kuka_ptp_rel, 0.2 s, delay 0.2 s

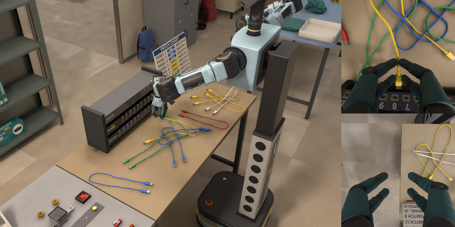R joints 42 118 -66 134 92 -62 -70, 272 -422 236, 0 0 -100, 0 100 0, 37, tips 19 -27 131, 19 27 131, -19 27 131, -19 -27 131. L joints 66 46 -96 95 70 -69 -33, 450 206 82, 0 0 -100, -6 100 1, 0, tips 18 8 132, 19 -8 132, -19 -10 130, -19 13 131. Torso joints 825. Base. Camera -419 1483 1219, 43 -69 -59, -85 -53 0

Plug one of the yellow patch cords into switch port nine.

R: PTP_REL {A1 0.03, A2 0.17, A3 -0.05, A4 0.20, A5 -0.03, A6 0.08, A7 0.06}
R: GRIP(37.6)
L: PTP_REL {A1 -0.81, A2 -2.00, A3 0.11, A4 -3.08, A5 -0.22, A6 1.00, A7 -0.91}
L: GRIP(0.0)
